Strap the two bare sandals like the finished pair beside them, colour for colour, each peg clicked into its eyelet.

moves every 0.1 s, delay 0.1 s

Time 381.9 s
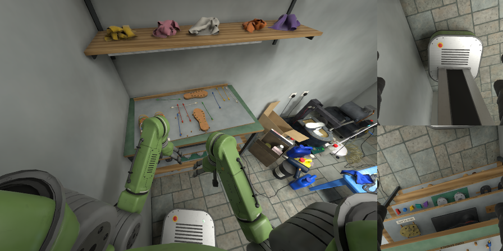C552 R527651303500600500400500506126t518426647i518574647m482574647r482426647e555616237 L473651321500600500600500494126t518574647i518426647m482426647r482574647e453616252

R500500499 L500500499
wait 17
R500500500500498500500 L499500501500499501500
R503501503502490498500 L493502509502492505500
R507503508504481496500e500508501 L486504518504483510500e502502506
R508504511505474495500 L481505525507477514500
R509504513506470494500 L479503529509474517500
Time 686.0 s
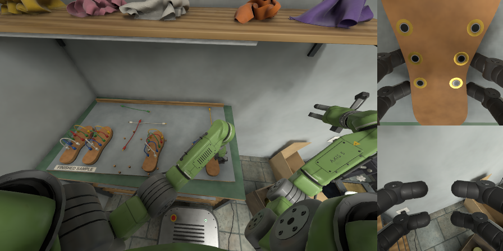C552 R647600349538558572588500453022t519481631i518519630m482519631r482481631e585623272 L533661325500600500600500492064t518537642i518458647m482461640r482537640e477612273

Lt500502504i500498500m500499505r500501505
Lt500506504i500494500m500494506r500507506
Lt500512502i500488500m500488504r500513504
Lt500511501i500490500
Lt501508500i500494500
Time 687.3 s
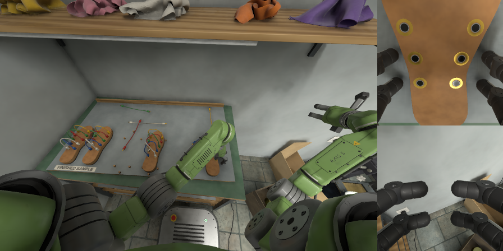C552 R647600349538558572588500453022t519481631i518519630m482519631r482481631e585623272 L533662324500600500600500492089t518552647i518447647m482448647r482553647e477612273

L499482500
L499474501t500497500i500502500m500502500r500498500
L499469508503500499500t500492500i500508500m500508500r500492500e504490505
L499468518506500499500t500488495i500511496m500511495r500489496e504492508
L498470532510500499500i500511494m500512493r500489494e507494511
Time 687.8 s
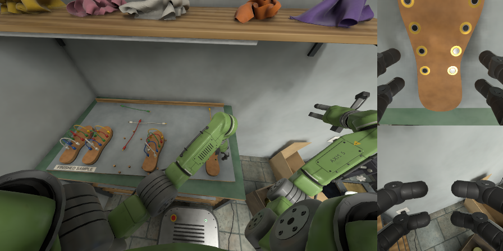C552 R647599349538558572588500453022t519481631i518519630m482519631r482481631e585622272 L533650327501600503600499492081t518548647i518451647m482452647r482549647e477607274

Re498497499 L498472544514500498500t500494494i500505497m500505496r500495497
L497479551515500498500t500497497i500502500m500501501r500498500
L497483555515499499500t500493497i500509500m500508500r500491500
L497488554515499499500t500500499i500502497m500502497r500498497
L497489552515499499500t500497501i500507499m500507499r500493499
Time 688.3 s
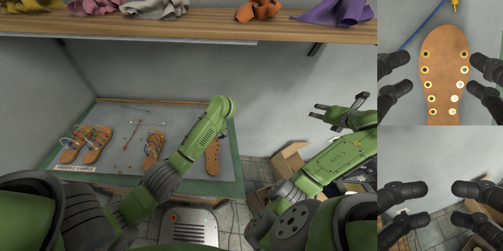C552 R647599349539558572588500453022t519481631i518519630m482519631r482481631e585622272 L532638352503597525600499492057t518536640i518463643m482463643r482537643e481605282

L497490549515499499500t500491499i500515496m500515496r500485496
L497491544515499499500t500502499i500498497m500498498r500502497
L498492534513499499500t500499500i500502499m500503499r500498499
L498494524510499499500t500494498i500509496m500509496r500491496
L499497512506500499500t500503499i500494499m500493499r500506499
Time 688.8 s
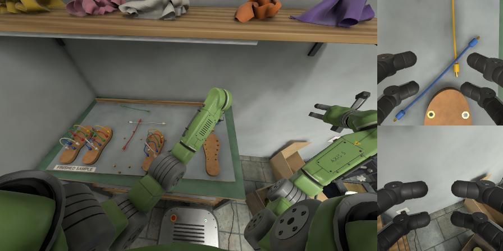C552 R647599349539558572588500453022t519481631i518519630m482519631r482481631e585622272 L531634375503588547600500494051t518535640i518468639m482469639r482532639e484606289

Lm500491500
Li500488501r500512501
L499499499501500500500
hold
R498498500 L498498499
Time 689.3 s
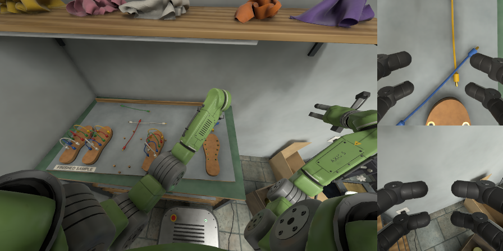C552 R647599349538558572588500453022t519481631i518519630m482519631r482481631e585622272 L531633378503586550600500494059t518538639i518463639m482462639r482537639e484607290

R495496506500501500500 L496491500501499500500
R490493515499502500500 L491481502503498500500
R482489528498503500500 L483465506505495500500
R474485538497505500500 L474452509507493501500
R469485543497505500500 L467447512509492501500
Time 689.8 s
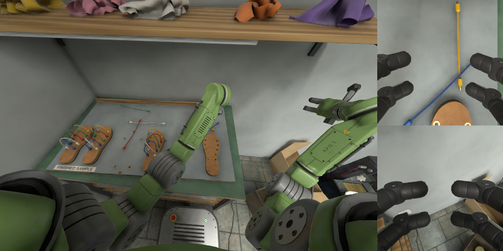C552 R642597357541559570587500450022t519481631i518519630m482519631r482481631e583620277 L526623380501584555600500499060t518538639i518462639m482462639r482538639e483605290

R466487542497505500500 L463452514510492501500
R461491541497506500500 L459458515510491502500
R456493541497506499500 L456462516510490502500
R451498540497506499500 L452468518510490502500
R449502538497506500500 L450471519511489502500
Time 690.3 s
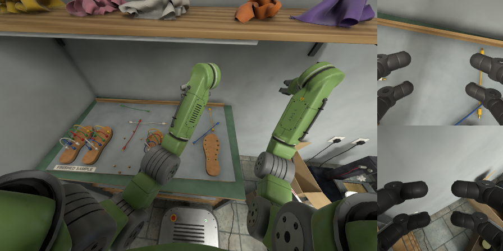C552 R624592379548563561581496441022t519481631i518519630m482519631r482481631e575611293 L506600388489573567599501514060t518538639i518462639m482462639r482538639e479599292

R447507534497506500500 L449473519512488502500
R446512529497506500500 L451473518513487503500
R447517523498505500500 L462478514510489503500
R450521519499505500500 L476485508507492502500
R451526514499505501500 L489492503504496501500
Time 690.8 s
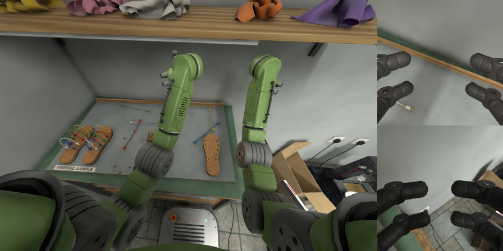C552 R597598395554566552574493433022t519481631i518519630m482519631r482481631e559607303 L483587397472559576594501534060t518538639i518462639m482462639r482538639e475598295

R451530510499504501500
R452535505500503501500
R455539501501503501500 L500499498
R458542497502502502500
R461545493502502502500
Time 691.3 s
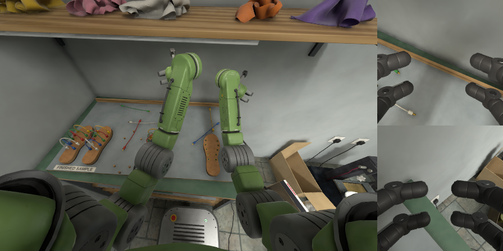C552 R573616399556567548569494428022t519481631i518519630m482519631r482481631e546612303 L481586398470557577593500536060t518538639i518462639m482462639r482538639e474598295

R466547489501501502500
R470547486501501502500
R473547484501502502500
R475546483502502502500
R481537485501501502500
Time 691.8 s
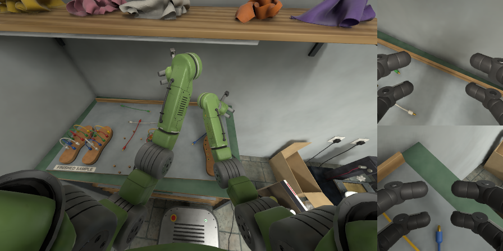C552 R557641393556568548567498426022t519481631i518519630m482519631r482481631e540624293 L482586398470557577593500536060t518538639i518462639m482462639r482538639e474598295

R488525490
R494511495
hold
hold
hold
hold
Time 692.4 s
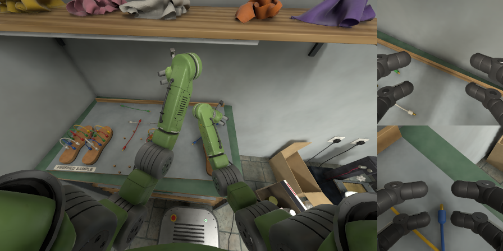C552 R552650389555568548567499425022t519481631i518519630m482519631r482481631e539629288 L482586398470557577593500536060t518538639i518462639m482462639r482538639e474598296

hold
R501499499
L501499499
hold
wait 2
R501503500501501500500
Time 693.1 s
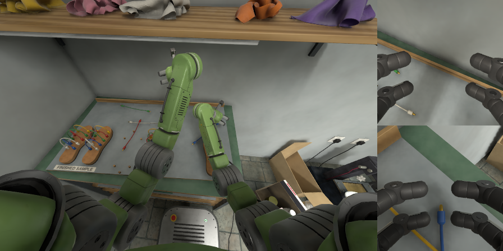C552 R552650389555568548567499425022t519481631i518519630m482519631r482481631e539629288 L482586398470557577593500536060t518538639i518462639m482462639r482538639e475598296

R502508500
R503515501
R504520502500501501500
R504522501
R502519500
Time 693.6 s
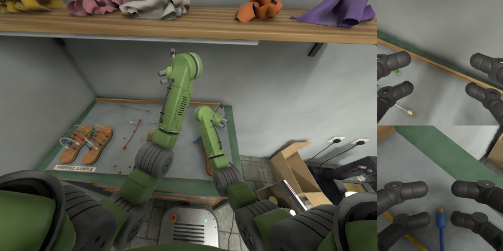C552 R554657391555568548565500424022t519481631i518519630m482519631r482481631e539630288 L482586398470557577593500536060t518538639i518462639m482462639r482538639e475598296

R501513500
R500506499501500500500
R500502499
hold
hold
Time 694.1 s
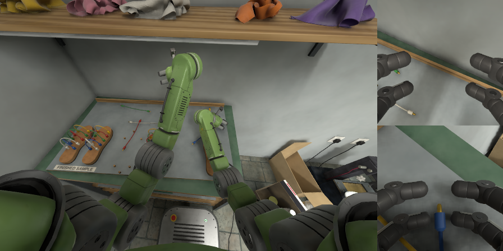C552 R554662391555568548565501424022t519481631i518519630m482518630r482481631e540631287 L482586398470557577593500536060t518538639i518462639m482462639r482538639e475598296

Rt500502500i500497500m500497500r500503500
Rt500504500i500495500m500495500r500505500
Rt500504500
Rt500504500i500495500m500495500r500505500
Rt500503500i500495500m500495500r500505500
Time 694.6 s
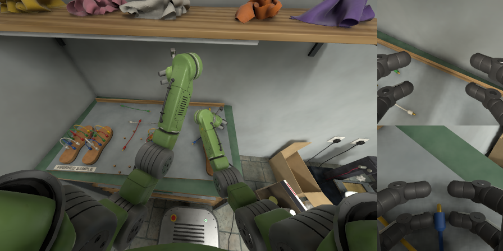C552 R554662391555568548565501424014t519485631i518515630m482516630r482485631e540631287 L482586398470557577593500536060t518538639i518462639m482462639r482538639e475598296

Rt500503500i500495500m500495500r500505500
Rt500503500i500495500m500495500r500505500
Rt500504500i500495500m500501500r500501500
Rt500504500i500495500m500501500r500500499
Rt500504500i500496500
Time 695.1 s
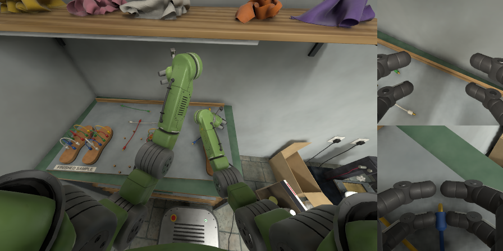C552 R554662391555568548565501424002t519490631i518508631m482513631r482488631e540631287 L482586398470557577593500536060t518538639i518462639m482462639r482538639e475598296

Rt500504500i500497500
Rt500504500
Rt500502498i500495497m500495498r500505498
Rt500500498i500496497m500497499r500503499
Rt500501498i500495497m500496499r500504499
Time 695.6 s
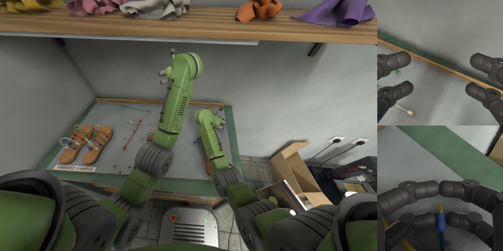C552 R554662391555568548565501424000t519493631i518506631m482513630r482488630e540631287 L482586398470557577593500536060t518538639i518462639m482462639r482538639e475598296

Ri500496498
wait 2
R500496499
R499491499
R498483501500499500500
R495478503500497499500
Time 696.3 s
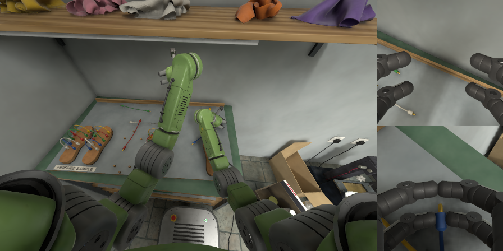C552 R554660391555568548565501424000t519492631i518505630m482512630r482488631e540631287 L482586398470557577593500536060t518538639i518462639m482462639r482538639e475598296

R488479510501493499500
R480485518501488499500
R472491525501484499500t500501499i500497499
R466495529501481499500
R462498530501479499500
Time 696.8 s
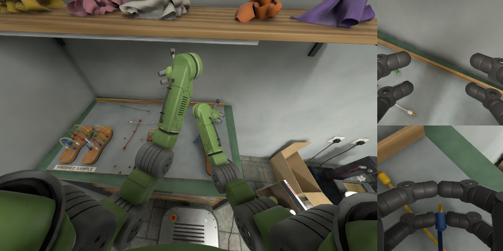C552 R546652398548567557576500435000t519492631i518505630m482512630r482488631e538628291 L482586398470557577593500536060t518538639i518462639m482462639r482538639e475598296

R461499529502479499500i500498498
R461501525503480499500
R461502522503480500500
R461503519502481500500
R459505518502482500500
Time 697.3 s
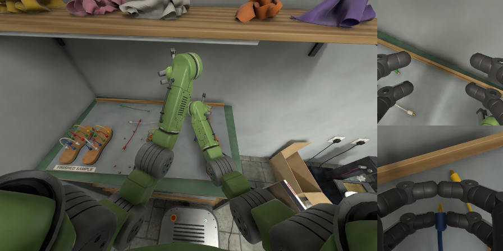C552 R526652413527564572594499465000t519492630i518505630m482512630r482488631e534624296 L482586398470557577593500536060t518538639i518462639m482462639r482538639e475598295

R457506517502482500500
R455507516502482500500
R456507513502483501500
R458507510502484501500
R461507508502486501500
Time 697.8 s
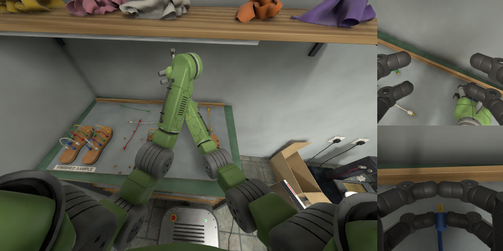C552 R503656423504562578600499495000t519492630i518505630m482512630r482488631e529619301 L482586398470557577593500536060t518538639i518462639m482462639r482538639e475598295

R466507506502489501500
R472509504501491501500
R479510502501493500500
R487508501
R494506500
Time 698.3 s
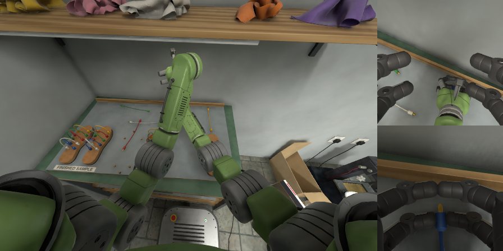C552 R486660426489560579599499514000t519492630i518505630m482512630r482488631e524614306 L482586398470557577593500536060t518538639i518462639m482462639r482538639e475598295

hold
R500502498
L500500499
hold
hold
Rt500498499i500502499m500499499r500501499
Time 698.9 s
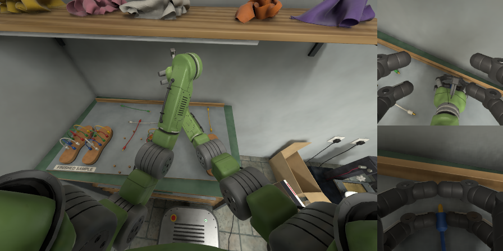C552 R484661427489560579599499515000t519492630i518505630m482513630r482489630e523612307 L482586398470557577593500536060t518538639i518462639m482462639r482538639e475598296

R501501498t500493500i500509500m500503500r500496500
R501500498t500489501i500514501m500505501r500493501
Rt500491501i500513501m500506501r500493501
R501499498i500508501r500493501
Rm500505501
R501497498t500501500r500496501
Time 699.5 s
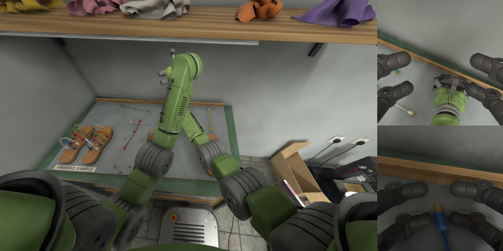C552 R485661427489560579599499515021t519481631i518518631m482517630r482483630e523612307 L482586398471557577593500536060t518538639i518462639m482462639r482538639e475598295

R501494498t500501500m500503500r500497501
R501486497m500501500r500500501
R503478495m500499500r500502500
R511470488499501500500m500498500
R521467480499502500500
